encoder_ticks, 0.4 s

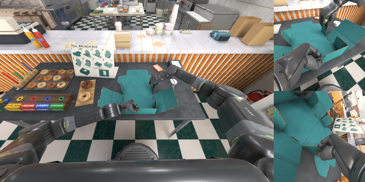R joints 65 32 -78 59 106 -51 -82, 587 -156 75, 28 0 -96, 1 100 0, 0, tips 15 38 125, 21 53 125, 4 52 125, -12 51 122, -27 51 109. L joints 36 38 -73 115 21 -46 85, 367 -8 63, -11 -57 -81, -99 15 4, 0, tips 18 -39 122, 22 -51 124, 4 -50 124, -12 -49 120, -27 -49 109. Torso joints 369. Base. Head -1 51. Camera 67 -1 656, 62 -1 -78, -2 -100 0
2793,2408,1161,2724,3250,1463,1114,0,15,38,125,21,53,125,4,52,125,-12,51,122,-27,51,109,2458,2482,1214,3354,2285,1522,3014,0,18,-39,122,22,-51,124,4,-50,124,-12,-49,120,-27,-49,109,369,0,0,2048,2034,2630

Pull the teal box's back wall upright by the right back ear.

2773,2511,1130,2938,3142,1600,1213,0,17,54,119,21,47,122,4,48,124,-12,49,121,-27,50,109,2453,2477,1208,3342,2281,1518,3014,0,22,-71,104,19,-31,114,5,-42,119,-12,-46,119,-27,-49,108,368,0,0,2048,2036,2630
